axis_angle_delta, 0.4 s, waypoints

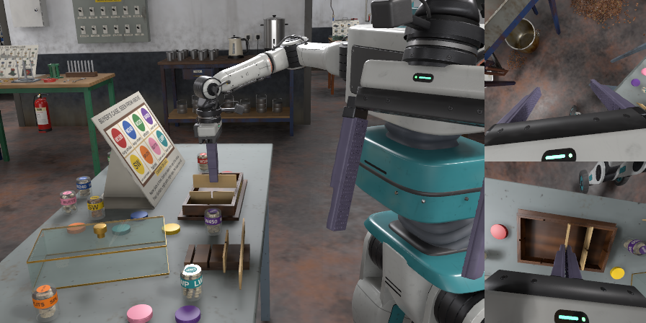R 364 -482 72, -2 1 -100, 36 93 0, 3. L 365 424 321, 26 15 -95, 50 -87 0, 128. Base. Camera 615 782 539, -24 -92 -31, -96 27 -3

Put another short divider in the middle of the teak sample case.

right position: -0.1 -0.3 -0.5; rotation: -0.97 0.23 -0.04 0.2; gripper: 0.0
left position: 0.0 0.0 0.0
base: 0.0 0.0 0.0
